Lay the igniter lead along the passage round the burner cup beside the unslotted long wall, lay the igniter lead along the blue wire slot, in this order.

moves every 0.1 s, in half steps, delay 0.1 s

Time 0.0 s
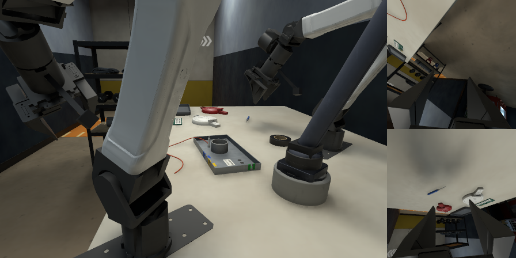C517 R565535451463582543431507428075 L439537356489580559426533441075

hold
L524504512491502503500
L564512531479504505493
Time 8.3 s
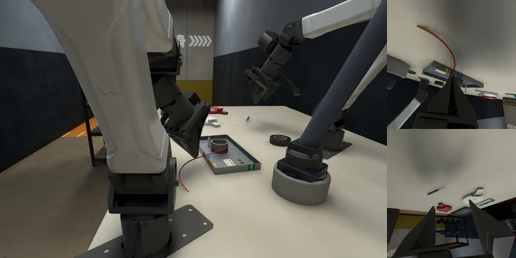C517 R565535451463582543431507428075 L498556363553578533436512576002

L470524523500498498500
L474520524
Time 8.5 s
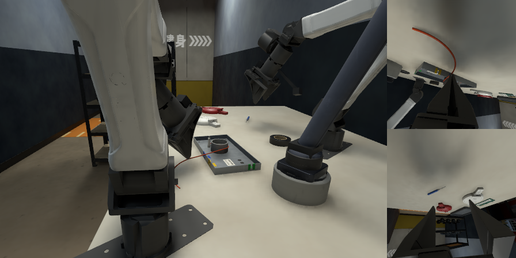C517 R565535451463582543431507428075 L495558366554576535435511576002

L477514527
L479512531
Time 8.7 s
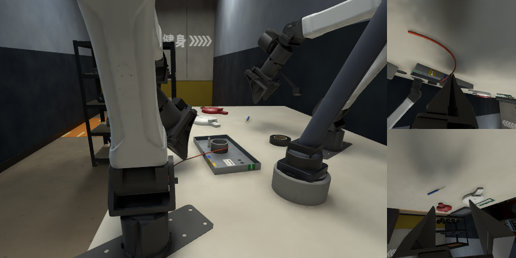C517 R565535451463582543431507428075 L494559369555576534436512576002

L482510533
L488508536
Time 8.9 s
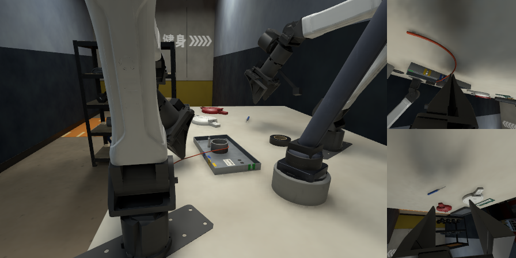C517 R565535451463582543431507428075 L493560371555576534436513576002

L491504539
L491504529
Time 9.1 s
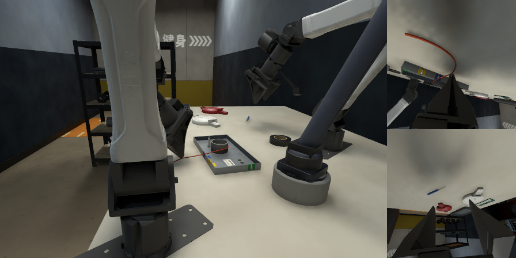C517 R565535451463582543431507428075 L492560375555576533436513576002

hold
hold
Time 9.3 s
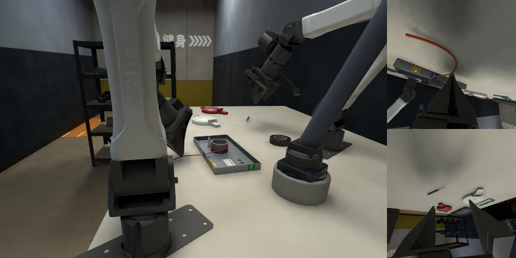C517 R565535451463582543431507428075 L492561377555576533436513576002

hold
L493502505
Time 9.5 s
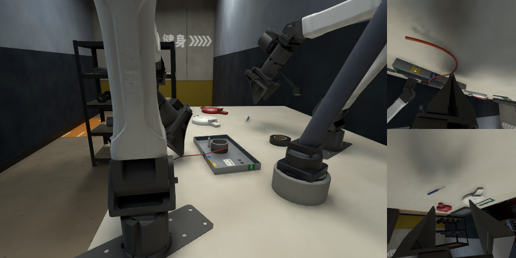C517 R565535451463582543431507428075 L492561377555576533436514575002

L490504498
L489506492
L488506486
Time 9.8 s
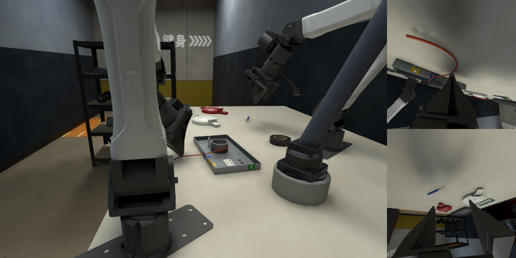C517 R565535451463582543431507428075 L492561377555576533436514576002

L486506485
L486504489
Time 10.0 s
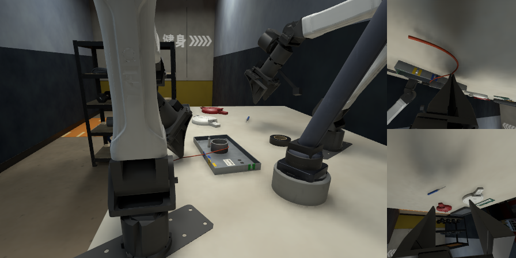C517 R565535451463582543431507428075 L492561375556576533436513576002

hold
hold
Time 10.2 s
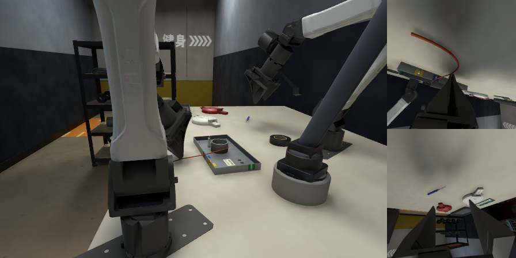C517 R565535451463582543431507428075 L492561374556576534437513576002

hold
L496506499
L502506500499498506524
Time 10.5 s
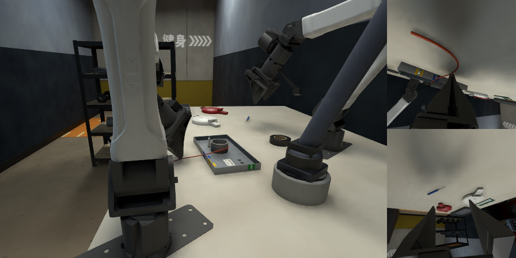C517 R565535451463582543431507428075 L492561375556576534436513576002

L502504500
hold
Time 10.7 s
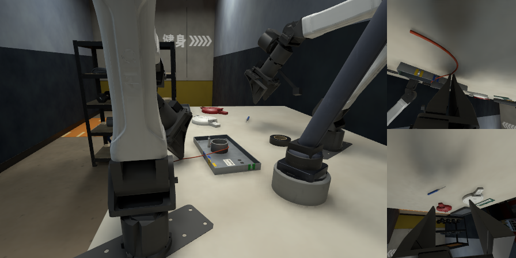C517 R565535451463582543431507428075 L492562374556576533436514576015

hold
hold
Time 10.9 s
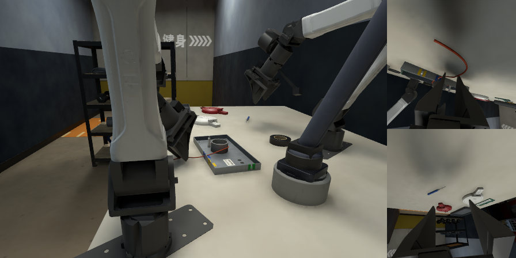C517 R565535451463582543431507428075 L493561373556576532436515575026

hold
L486480508505500507504
L485452508505500507509
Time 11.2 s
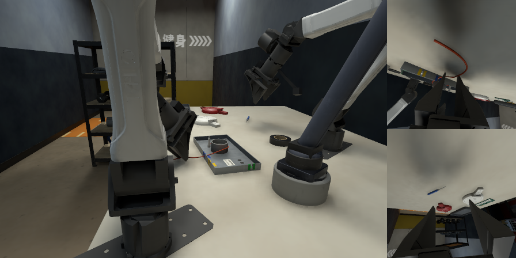C517 R565535451463582543431507428075 L493561373556576532436515575030

L483426503
L482416501503498507505
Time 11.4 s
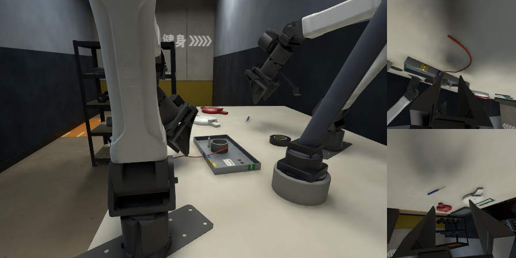C517 R565535451463582543431507428075 L493556374556576533436514576035

L483410495
L487410492
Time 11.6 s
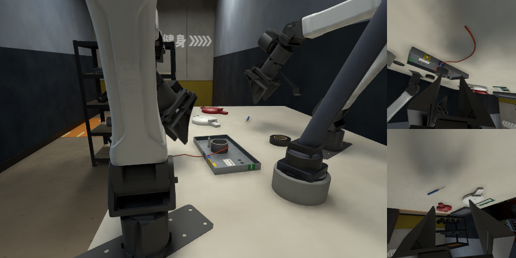C517 R565535451463582543431507428075 L491547374555577534436512576040

L491438494
L494472497
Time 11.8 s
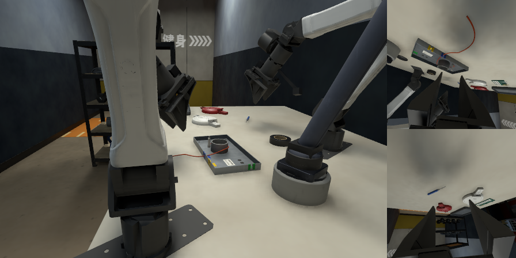C517 R565535451463582543431507428075 L490538373554577534436512576040

hold
hold
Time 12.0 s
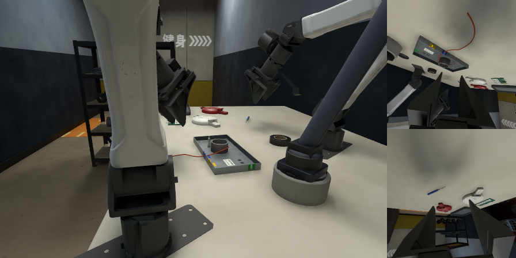C517 R565535451463582543431507428075 L490538372554577534436513575040

hold
hold
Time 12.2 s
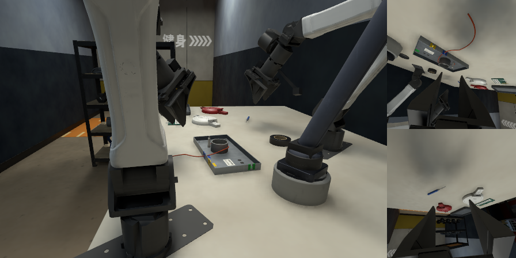C517 R565535451463582543431507428075 L490538372554577534436513575040

hold
hold
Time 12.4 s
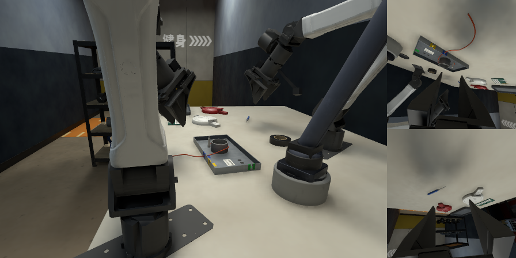C517 R565535451463582543431507428075 L490538372554577534436513575040

hold
hold
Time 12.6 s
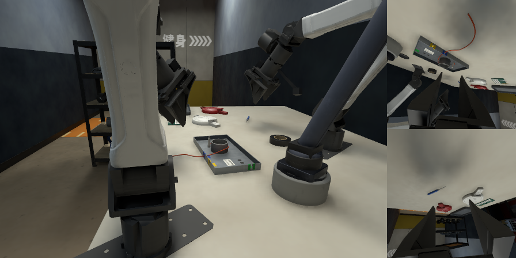C517 R565535451463582543431507428075 L490538372554577534436513575040

hold
hold
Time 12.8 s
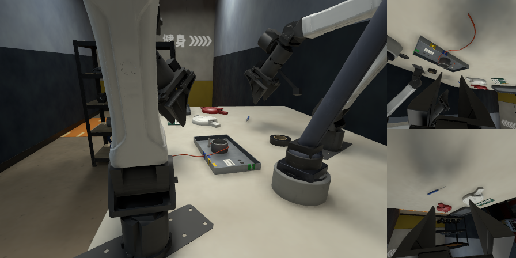C517 R565535451463582543431507428075 L490538372554577534436513575040

done
